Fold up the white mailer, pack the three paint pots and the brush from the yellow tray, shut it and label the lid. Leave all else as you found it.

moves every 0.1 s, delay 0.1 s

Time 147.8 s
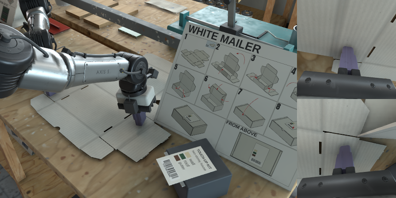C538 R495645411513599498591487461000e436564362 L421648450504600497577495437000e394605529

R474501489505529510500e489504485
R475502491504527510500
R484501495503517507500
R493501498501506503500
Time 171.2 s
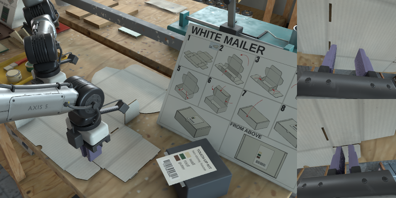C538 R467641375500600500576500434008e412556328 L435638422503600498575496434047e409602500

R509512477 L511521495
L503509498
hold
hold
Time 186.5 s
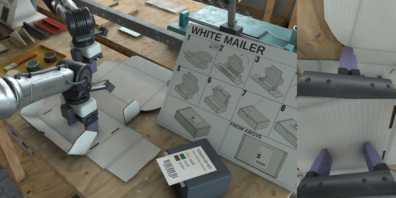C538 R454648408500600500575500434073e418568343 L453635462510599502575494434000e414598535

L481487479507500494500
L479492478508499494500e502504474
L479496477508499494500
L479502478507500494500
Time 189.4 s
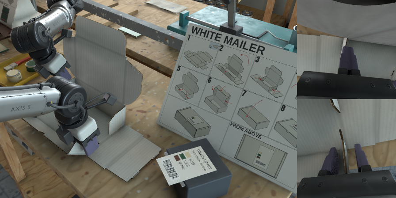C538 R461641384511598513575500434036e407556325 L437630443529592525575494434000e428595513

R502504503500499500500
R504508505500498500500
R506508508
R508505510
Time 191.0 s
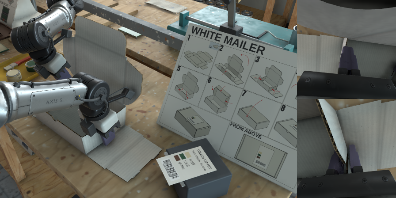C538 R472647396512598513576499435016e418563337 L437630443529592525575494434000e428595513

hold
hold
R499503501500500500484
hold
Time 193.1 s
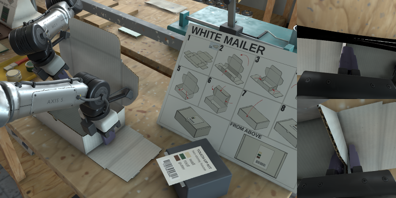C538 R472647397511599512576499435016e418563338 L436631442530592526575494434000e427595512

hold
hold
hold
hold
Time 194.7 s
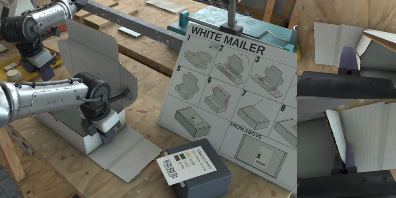C538 R472647397511599513576500435003e418564338 L420631447516598516575498434000e429594520

L453532531491505509500e473504546
L457530529492505508500e476500542
L472519519495504505500e485499526
L490507507
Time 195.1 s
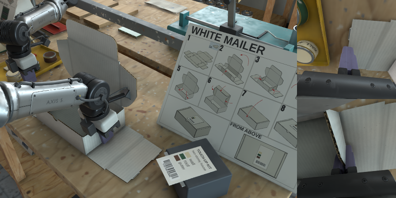C538 R472647397511599513576500435003e418563338 L400644460502600502571500429000e417596538

L500501500499500501500
hold
hold
hold
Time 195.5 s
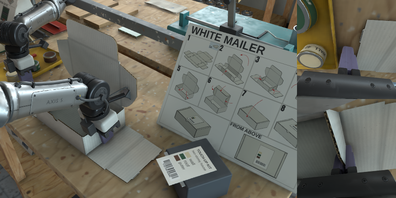C538 R472647397511599513576500435003e418563338 L397645462500600500570500428000e416596541

hold
L501500499
L501501498
hold
L500500500
hold
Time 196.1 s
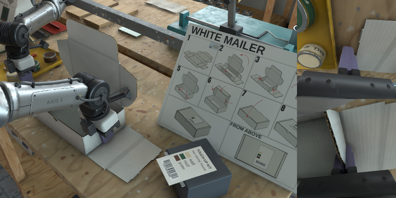C538 R472647397511599513576500435003e418563338 L397646461500600500570500428000e416596541

hold
L503505499
L506509497500501500500
L506509497
L504506497
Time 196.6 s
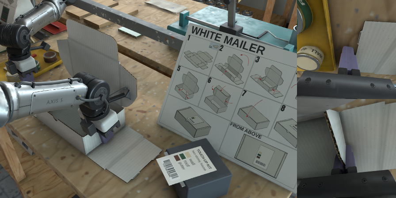C538 R472647397511599513576500435003e418563338 L399647461500600500570500428000e416596540

L504503496
L506500494500500499500
L506499494500500494500
L504498496500500489500e501502493
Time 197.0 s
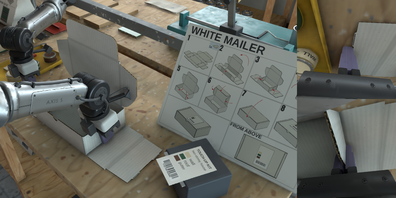C538 R472647397511599513576500435003e418563338 L400649459500600500569500428000e417596539

L503497497499499484500e499502494
L504496496497498482500
L504495496495498482500e486506500
L504493495494497483500e477508504
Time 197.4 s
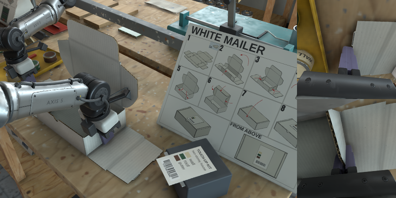C538 R472647396511599513576500435003e418563338 L402648459520598499569486429000e416597537

L505492494491494484500e470508508
L506490493489492486500e466506511
L507484492488496491500e473503513
L506478490488501497514e484500512
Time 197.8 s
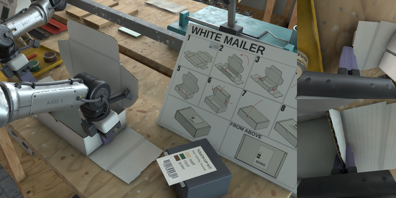C538 R472647396511599513576500435003e418563338 L403645457540591491569463438000e404600540

L507476488489504501500e497499508
L507477486492505503528e507499500
L509476483499503504500e511502485
L511475480504500504529e511506471
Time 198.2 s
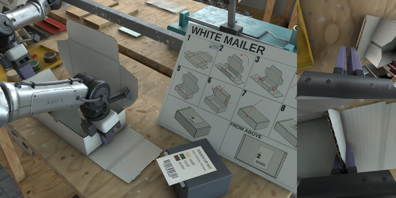C538 R472647397511599513576500435003e418563338 L405635453540589478568455442012e401600543

L516475478506499505500e513506464
L521476477506500506525e517504464
L523481479504500505500e518501468
L522487480502500502521e516499474
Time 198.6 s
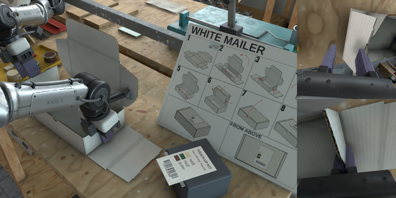C538 R472647397510598514577501436003e418563338 L412626444534593485571464439048e407602530

L520494484
L518498484499500499510
L518506485497500497500
L517512485496500495500
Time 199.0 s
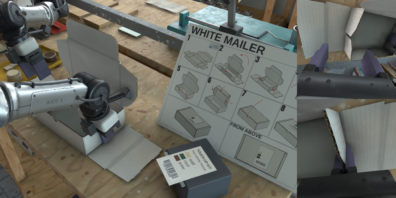C538 R472647397511598513576500435003e418563338 L420622437532594486571466438074e412602522

L515520488496500494500
L511524490495501495500e502499503
L506517495497501497500
hold
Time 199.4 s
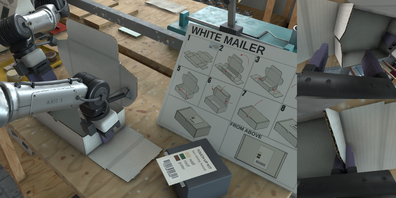C538 R472647397511598513576500435003e418563338 L427630431539590480568458440074e413602521

hold
L499500501
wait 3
L499500501
hold
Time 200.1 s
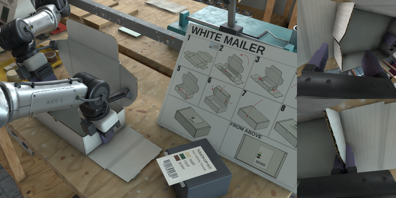C538 R472647397511598513576500435003e418563338 L427631431540589479568456440074e413601521

hold
hold
L490482508499500500460
L479468518499500500460e495500512
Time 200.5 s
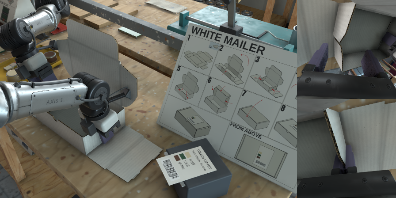C538 R472647397511598513576500435003e418563338 L427631431540589479568456441074e413601521

L468479528498500501460e488500525
L463501535497501502500e480500537
L458512539497501502500e475499545
L458514539497501502460e474495546
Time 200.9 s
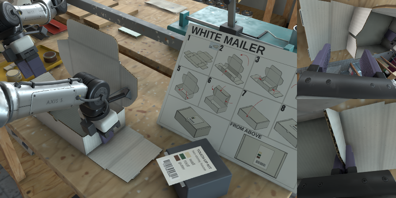C538 R472647397511598513576500435003e418563338 L413625444538589476568455442061e408602531

L459518537497501502460e474491545
L464524534497501502460e477489542
L476537522498501501461e485491528
L490546510e486496513
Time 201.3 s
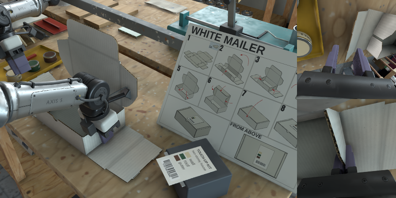C538 R472647397511598513576500435003e418563338 L397633458535589471568455443031e398598550

L498534502e489500504
L499513500500500501500
hold
hold
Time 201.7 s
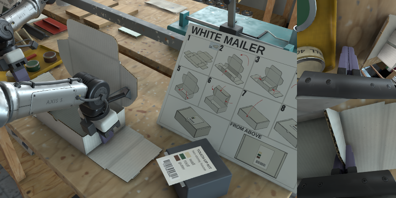C538 R472647397511598513576500435003e418563338 L396645459535589471568455443000e394598553

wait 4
L501500500
hold
L500500500
hold
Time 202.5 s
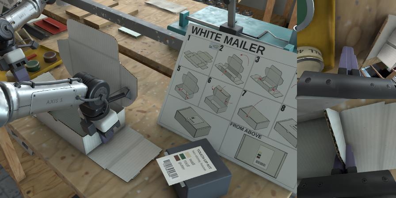C538 R472647397511598513576500435003e418563338 L397644459535589471568455443000e394598553

hold
L509502493497501496500
L519504487494501492500
L524504482491500489500e498502495
L522503482490500489500e489503496
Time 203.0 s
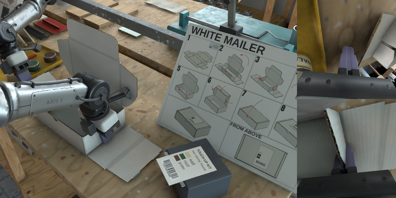C538 R472647397511598513576500435003e418563338 L402645456541585466564447445000e395598552

L518502484492500491500e485504496
L516501488494500493500e485504496
L511499491e491503496
L507497495e499502496
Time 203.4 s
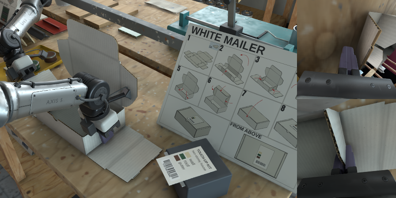C538 R472647397511598513576500435003e418563338 L409646449550575457557434452000e390599550

L505492496502500502500e506502495
L505487497505500505510
L503484497507500509500
L503484497509500511524
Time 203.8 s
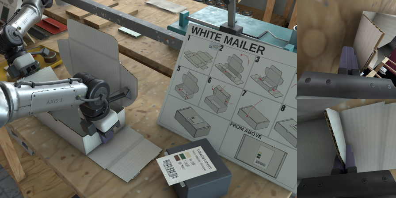C538 R472647397511598513576500435003e418563338 L411642448547579461560439449000e391600548

L503484497509500511500
L502486498509500510500
L501491498505500507500
hold
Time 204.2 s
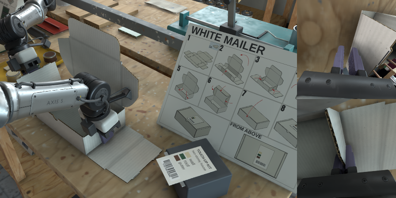C538 R472647397510598515576502435003e418563337 L412636447533590472568456442023e396602542

L501498500500500500500
L500499500e504499499
hold
hold
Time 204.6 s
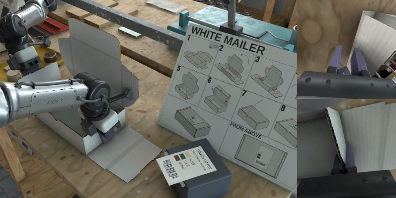C538 R472647397510598515576502435003e418563337 L412636447533590472568457441023e396602541

L503495497502500501512
L505490494505499503524
L508488492505499503500
L508490492505499503536
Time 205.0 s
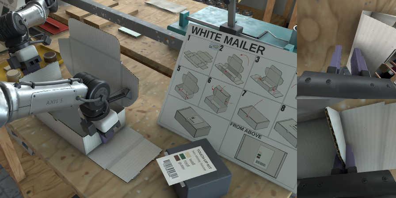C538 R472647397511598514576501435003e418563337 L414633445531592476570461440023e398602538

L510492492504499502500
L512493490503499500535
L512495490503499499500
L512498489502499499522
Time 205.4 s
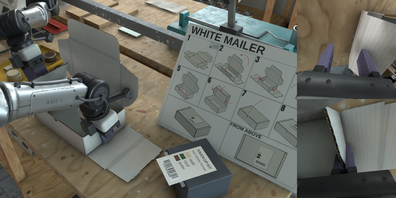C538 R472647397511598514576500435003e417563337 L418630441530594482571466439062e402604529

L513500489501499497500e510500487
L514501489499499496500e510499490
L514501489499499495500
L514502488498499495500
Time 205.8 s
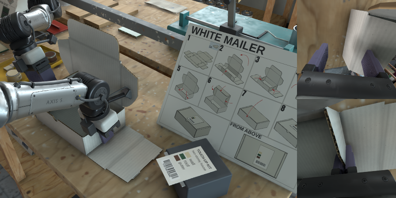C538 R472647397512598513576500435003e418563337 L423630437534592483571463440075e404604526

L513503489498500495500
L511503491497500496500
L507502495
hold
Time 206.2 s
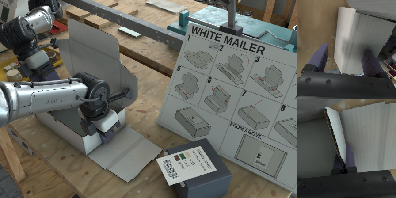C538 R472647397511598514576500435003e417563337 L428631433540589480568456441075e406604523

hold
L500501500
L501501500501500500490
L504502497501500501500
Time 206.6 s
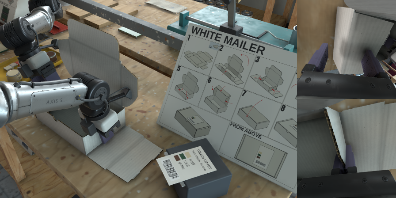C538 R472647397511598514576500435003e418563337 L429631432540589479568456442075e406604523

L507503494502499502481
L509504492504499505500
L508505493507500508479e511497483
L504510497509501512500e510497483
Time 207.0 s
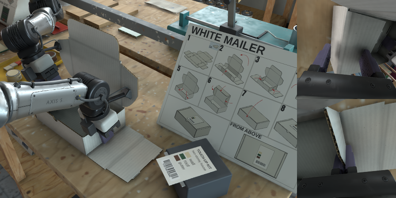C538 R472647397511598513576500435003e418563337 L432632430536592483571462440060e408603519

L500515500510501515489e506498484
L497518503509500516500e503500487
L498519503507500515491
L496518505506500514500
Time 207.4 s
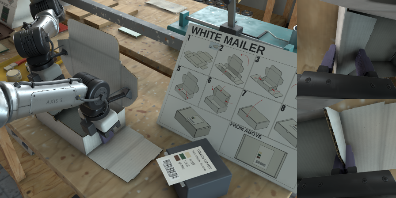C538 R472647397511598513576500435003e418563338 L432638430515599496575486436041e411603512

L497517505505500512490
L496514506502500508493
L497511506500500504490
L495506506500500501481
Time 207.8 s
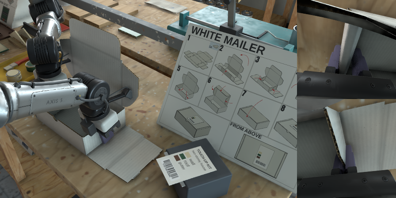C538 R472647397511598513576500435003e418563337 L431644432501600500576500435028e410603510

L494503506
L494501506
L495499504
L496500503
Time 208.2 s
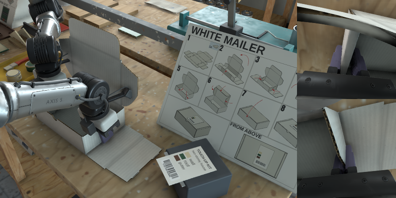C538 R472647397511598513576500435003e417564338 L430643433502600499576498435019e409603512

hold
hold
L500509500
L500516500500500501497
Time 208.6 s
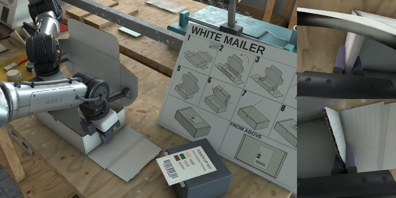C538 R472647397511598513576500435003e417563337 L429643433501600500576500435010e409603512

L500517500
L500513500500499500503
L500511500500499500497
L500512500
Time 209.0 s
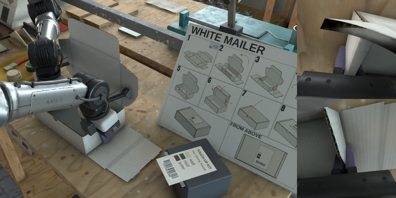C538 R472647397511598513576500435003e417563337 L429647433500600500576501435009e408603512

L500513500
hold
hold
hold
hold
hold
hold
R500500499
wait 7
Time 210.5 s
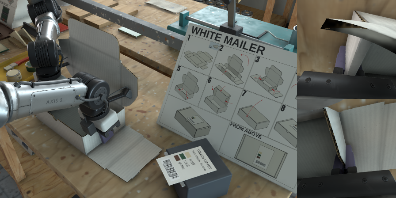C538 R472647397511598513576500435003e417563337 L429647433499600500576501435009e408603512

R500500499500500500517 L500506500500500499497
L500501500
L500499500500500499497
R499498499 L500499500500500500497
R499485500
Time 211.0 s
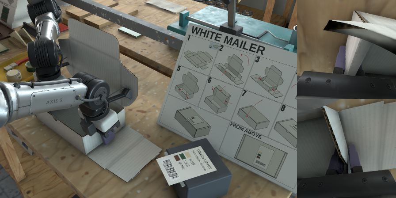C538 R472646397511598513576500435020e417563337 L429647433500600500576500435009e408604512

R499470499
R499462499
R499462498500501500480 L500500500500500500497
R499469495500507500500 L502500503500501500500
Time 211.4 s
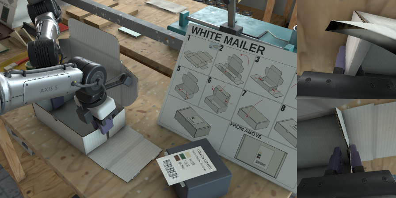C538 R471634397512598513576500435020e417559333 L429646433500600500576500435009e408604512

R498478492500513500500 L504500505500503500500
R498489490500517500500 L508500510500507500500
R498497489500519500500 L512501514500510500500
R498501490500520500500 L518501519500513500500
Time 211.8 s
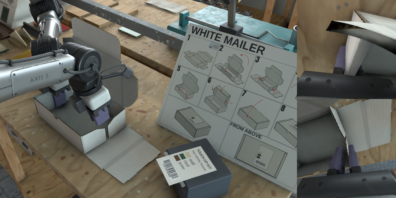C538 R470626393514598511562500421008e414555329 L431646436500600500571500430009e410603514

R498503489500520501500e494500496 L521500521500515500500
R499504487500520501500 L523500523500517500500
R499505484500519501500 L525500523500518500500
R499508479499518502500 L527500523500518500500e524487522
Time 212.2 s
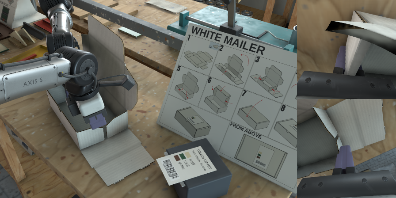C538 R470627388516599506536500407000e411555327 L440647445500600500553500415009e417600523

R501512472498516503500 L527500522500518500500
R503516467498510505500 L527500520500517500500
R504518465499503506500 L525500517500516500500
R505519465499499507500 L521500514500514500500
